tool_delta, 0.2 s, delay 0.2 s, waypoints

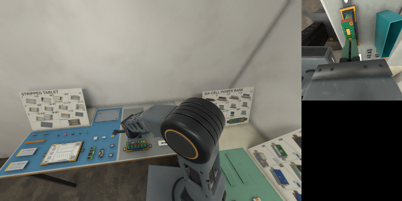R -97 603 275, 0 100 0, -12 0 99, 3. Base. Camera 1530, 0 69 72, 100 0 0

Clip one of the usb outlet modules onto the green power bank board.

R500500496500498500504 B500500500
